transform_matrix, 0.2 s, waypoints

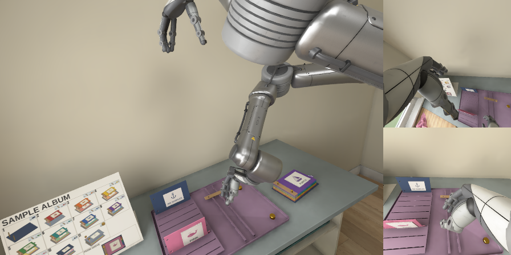R 611 120 162, 37 32 -87, 52 -85 -9, 27, tips 15 29 134, 25 72 135, 7 72 135, -11 72 131. L 691 77 706, 0 0 -100, -100 0 0, 104, tips 9 10 133, 25 -112 135, 6 -113 135, -11 -113 131. Base. Camera 379 609 690, 51 -77 -38, -86 -48 -18
right matrix: 0.770 0.520 0.370 0.611 0.421 -0.849 0.319 0.120 0.480 -0.090 -0.873 0.162; gripper: 0.027; thumb: 0.015 0.029 0.134; index: 0.025 0.072 0.135; middle: 0.007 0.072 0.135; ring: -0.011 0.072 0.131
left matrix: 0.000 -1.000 -0.002 0.691 -1.000 0.000 0.000 0.077 0.000 0.002 -1.000 0.706; gripper: 0.104; thumb: 0.009 0.010 0.133; index: 0.025 -0.112 0.135; middle: 0.006 -0.113 0.135; ring: -0.011 -0.113 0.131
base: 0.000 0.000 0.000

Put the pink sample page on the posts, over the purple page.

right matrix: 0.601 0.694 0.396 0.654 0.546 -0.718 0.431 0.164 0.584 -0.043 -0.811 0.175; index: 0.024 0.071 0.135
left matrix: 0.000 -1.000 -0.001 0.691 -1.000 0.000 0.001 0.076 -0.001 0.001 -1.000 0.706
